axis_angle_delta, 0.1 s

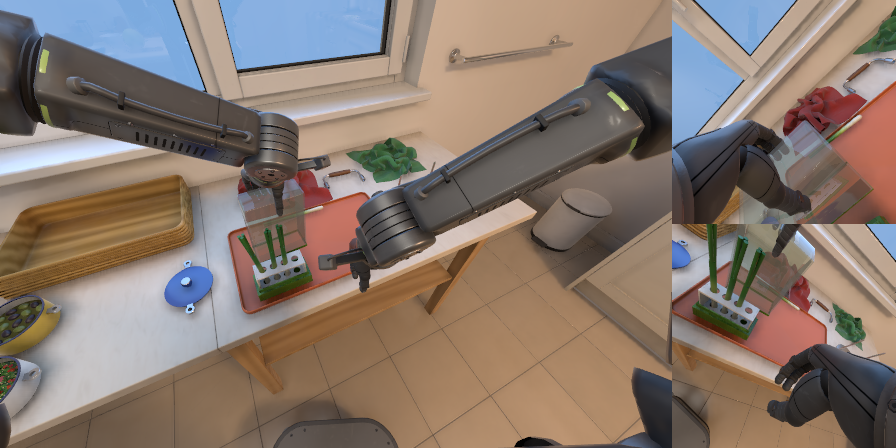R 363 -60 136, -25 -2 -97, 96 9 -25, 20, tips 13 23 104, 20 56 105, 5 56 105, -8 34 55, -18 33 50. L 526 109 195, 3 8 -100, -90 -43 -6, 52, tips 13 -2 105, 18 -67 105, 3 -67 105, -11 -66 102, -24 -66 92. Base. Head -3 47. Camera 134 -4 533, 68 -3 -73, -5 -100 0

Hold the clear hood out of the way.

right position: -0.1 0.0 0.0; gripper: 2.0; thumb: 0.0 0.0 0.0; index: 0.0 0.0 0.0; middle: 0.0 0.0 0.0; ring: 0.0 0.0 0.0; little: 0.0 0.0 -0.1
left position: -1.4 5.1 2.6; rotation: 0.90 -0.39 0.21 2.6; gripper: 3.7; thumb: -0.1 -1.1 0.0; index: 0.0 0.7 -0.1; middle: 0.0 0.2 0.0; ring: 0.1 0.4 -0.1; little: 0.1 0.1 0.0
base: 0.0 0.0 0.0
